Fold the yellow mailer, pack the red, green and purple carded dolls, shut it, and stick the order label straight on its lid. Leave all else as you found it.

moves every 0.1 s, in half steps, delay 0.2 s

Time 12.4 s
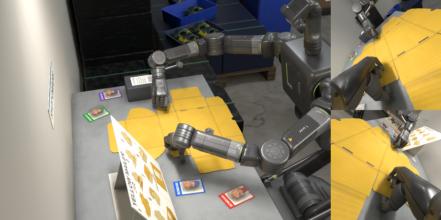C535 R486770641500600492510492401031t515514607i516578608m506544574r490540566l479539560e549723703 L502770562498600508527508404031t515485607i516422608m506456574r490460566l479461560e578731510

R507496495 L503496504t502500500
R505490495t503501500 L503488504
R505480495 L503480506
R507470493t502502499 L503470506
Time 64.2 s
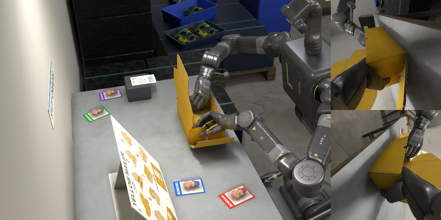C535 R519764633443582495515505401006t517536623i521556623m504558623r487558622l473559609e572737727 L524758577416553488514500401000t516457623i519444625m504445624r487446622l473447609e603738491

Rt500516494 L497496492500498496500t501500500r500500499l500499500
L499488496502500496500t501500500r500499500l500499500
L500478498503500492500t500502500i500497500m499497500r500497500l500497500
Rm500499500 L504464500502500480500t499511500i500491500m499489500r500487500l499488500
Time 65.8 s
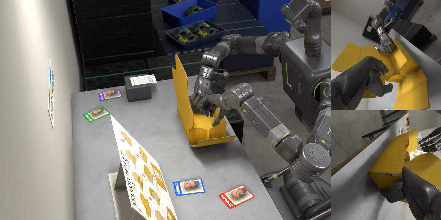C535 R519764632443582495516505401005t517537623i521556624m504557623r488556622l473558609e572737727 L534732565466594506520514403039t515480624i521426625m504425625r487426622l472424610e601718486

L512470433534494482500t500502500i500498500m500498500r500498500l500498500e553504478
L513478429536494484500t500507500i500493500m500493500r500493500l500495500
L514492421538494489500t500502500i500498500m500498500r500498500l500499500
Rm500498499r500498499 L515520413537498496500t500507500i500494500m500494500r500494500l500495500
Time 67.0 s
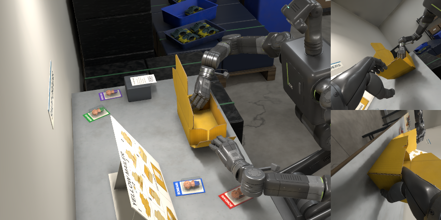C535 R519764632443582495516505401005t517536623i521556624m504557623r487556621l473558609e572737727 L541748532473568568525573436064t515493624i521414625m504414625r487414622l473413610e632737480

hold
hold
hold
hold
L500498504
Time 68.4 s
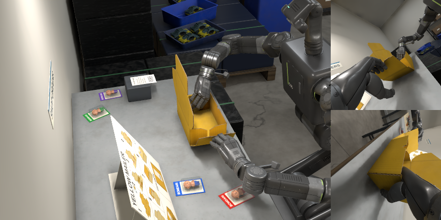C535 R519764632443582495516505401005t517536623i521556624m504557623r487557622l473558609e572737727 L542748541471567568526574438064t515493624i521414625m504414625r487414622l472412610e635742482

L477464592500508500500
L476478594500506500500
L477492592500506500500e441514525
L478504584500508500500e444512527
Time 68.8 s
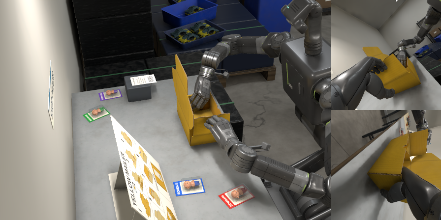C535 R519764632443582495516505401005t517536623i521556624m504557623r487557622l473558609e572737727 L538740558475567570523574437064t515493624i521414625m504414625r487414622l472412610e624745485

L481514570
L485522555500506502500
L489526539
L492524531498504500500t500498500r500501500l500500499
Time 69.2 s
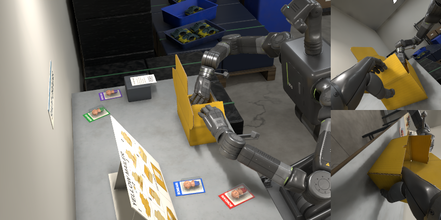C535 R519764632443582495516505401005t517537623i521556624m504557623r487557622l473558609e572737727 L533741574478567571520574436064t515493624i521414625m504414625r487413622l472412610e612748491

L495520524485502494500i500501500m500501500l500501500
L496516518471502490500t500497500i500503500m500503500r500503500l500499500
L497512512463500489500t500495500m500502500r500506500l499503499
L497516510461500489500t500492500i500503500
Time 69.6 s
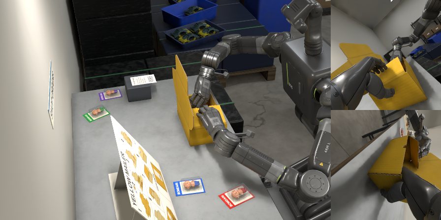C535 R519764632443582495516505401005t517536623i521556624m504557623r487557622l473558609e572737727 L532746580481572567519569431062t515492624i521415625m504415625r487414622l473415610e608750494

L497518508461500491500t501492500i500503500m500503500r500504500l500504499e466448496
L499520508463500489500i500504500m500504500r500503500l500503499e464452500
L499522506463500489500t500495500i500505500m500505500r500503500l500503500
L499524506463500489500t500495500i500505500m500504500r500504500l500503500
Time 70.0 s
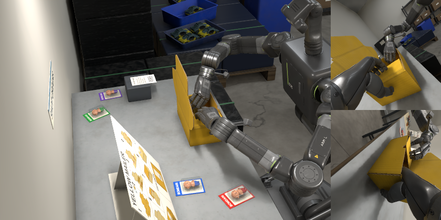C535 R519764632443582495516505401005t517536623i521556624m504557623r487557622l473558609e572737727 L532750580487588545523547415054t515486624i521418625m504417625r487420622l473418609e601740493

L498522504463500491500t500495500i500504500m500504500r500504500l500503500
L500524502465500492500t500495500i500504500m500504500r500502499l500504500
L498526500469500492500t500495499i500504499r500502499l500504500
L496526500471502492500t500495499i500504499m500503500l500504500
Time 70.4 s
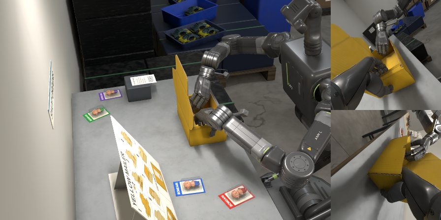C535 R519764632443582495516505401005t517536623i521556624m504557623r487557622l473558609e572737727 L532755580494598521526522406044t515481624i521423625m504422625r487424622l473422609e593732495

L494526499475506493500t500495499i500504500m500503500
L494522497481510494500t500495500i500504500m500504500l500502500
L495516491486508496500t500494500i500504500l500502500
L497508488492506499500t500493499i500505499m500504499l500503500
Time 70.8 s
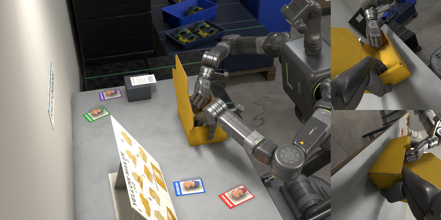C535 R519764632443582495516505401005t517537623i521556624m504557623r487557622l473558609e572737727 L531761579500600501524501403036t515477623i521427625m504425625r487425621l473427609e587728499

L499504492494504499500t501492498i500506499m500504499l500504500
L501502494t501492498i500507499m500505499r500501500
L500500496t501493498
L501500494t500493498i499507499m500504500l500502500
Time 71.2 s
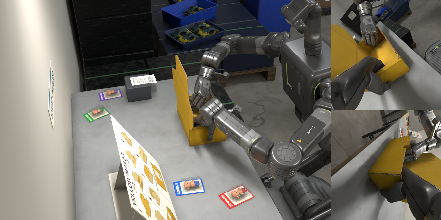C535 R519764632443582495516505401005t517537623i521556624m504557623r487557622l473558609e572737727 L531763577501600496520495402025t516469623i521430625m504429624r487425621l473430609e585727501

L501498492512500503500t500492498i499508498m500505499r500501500
L503498490526500505500t500492498i499509498
L503498490535498508500t501491498i500510498m500506499r500501500l500502500e544530471
L501498490537498509500t501491498i500511498r500501500e546530473
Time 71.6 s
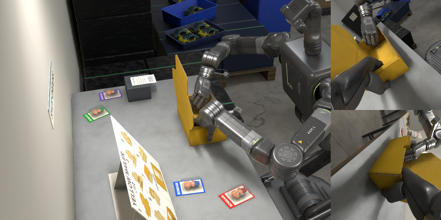C535 R519764632443582495516505401005t517537623i521556624m504557623r487557622l473558609e572737727 L531763577500600500519500402020t516466622i521431625m504430625r487427621l473432609e586728500

L501496492530498506500t501490497i500512497m501507498r500502500l500501500
L501498494518500504500t501488497i499513497m501508498l500502500
L500496500496500500500t501488496i499513496m500509497r500502500
L498496504476500495500t501487495i499513496m500508497
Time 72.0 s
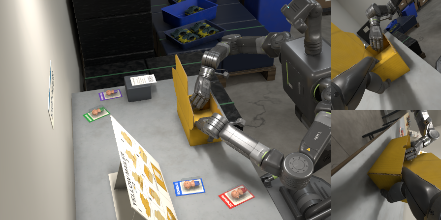C535 R519764632443582495516505401005t517537623i521556624m504557623r487557622l473558609e572737727 L531763576496598521520522404016t516463622i521433625m504432625r487428621l473432609e594734495

L497494508466498494500t501485495i500514496m500509497r500502500l500503499
L499496508468498494500t501484494i500514496
L500496502490500499500
L500498498516500504500t502481492i499513496m500507498r501502500
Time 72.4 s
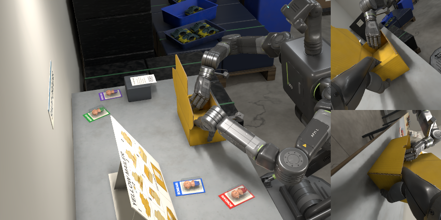C535 R519764632443582495516505401005t517537623i521556624m504557623r487557622l473558609e572737727 L531763576499600505520506402012t516463622i521436624m504436624r487430621l473435609e590730497

L503500494534500506500t502479491
L503500494535500506500t502479491i499514496m500507498r500503500
L502500496526500505500t503478491i499515495m501508497
Lt503478490i499516494m501509496r500503500
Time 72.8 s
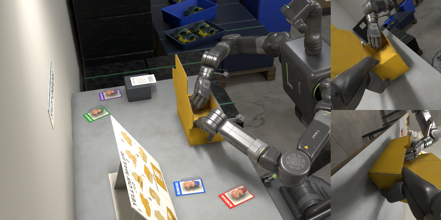C535 R519764632443582495516505401005t517536623i521556624m504557623r487557621l473558609e572737727 L531763576497599516520517403009t515461621i521437625m504437625r488432621l473435609e591732496

L498494502496498500500t503476489r500503500
L498494504482498498500
L497496508474498495500t503475488i500517493m500509496r500503499e470466512
L499498508472498495500t503474488i500518493m500510496r500503499
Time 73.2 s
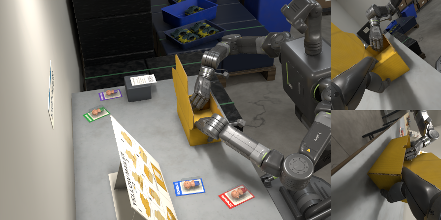C535 R519764632443582495516505401005t517537623i521556624m504557623r487557621l473558609e572737727 L531763576496598519519519404008t516461622i520438625m504438625r488436621l473434609e594735495

L501498506480498496500t504473487i500518493m500510496r500503499
Rt501515495i500493497r500499500 Lt504472486i499517493
Lt504471485i499517493m501509496r500502500
Lt504471484i499518492
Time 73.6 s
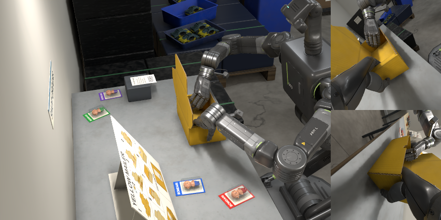C535 R519764633443582495516505401005t517536623i521556624m504557623r487556621l473558609e572737727 L530762576499600503520503402004t516459622i522441624m504440624r488439620l473435608e588728498

Lt504470483i499519492m501510496
L503498506497500508500t503474487i498516493m500509496r500502500
L507498507490500519500t502481491i497512495m500507497r500501500
L509498507486500531500t502485494i498509497m500505498
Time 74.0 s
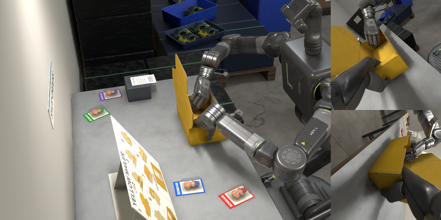C535 R519764632443582495516505401005t517536624i521556623m504557623r487556622l473558609e572737727 L530762576498600503521503402003t516459622i523441624m505440624r488439620l473435608e588728498

L507498507490500535500t501488495i499508497m500504498
L507500505491502537500t501490497i500506498m500503499l500499501
L506502503491502537500t501491497i500505499
L506502503491500539500t501492497i500504499m500502499
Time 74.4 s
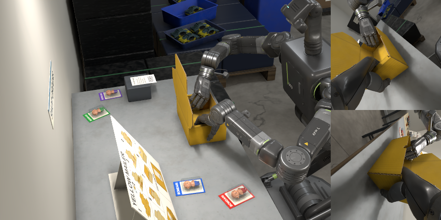C535 R519764633443582495516505401005t517536624i521556623m504557623r487556622l473558609e572737727 L531762576478597495521500402005t515461622i521442624m504440624r488439621l473435609e591727496

L506502503493500539500t501490497m500503499l500501500
L506504503494500535500
L504510500495500528500t501491497r500500501
Rt502516494 L500512500496500518500l500501500
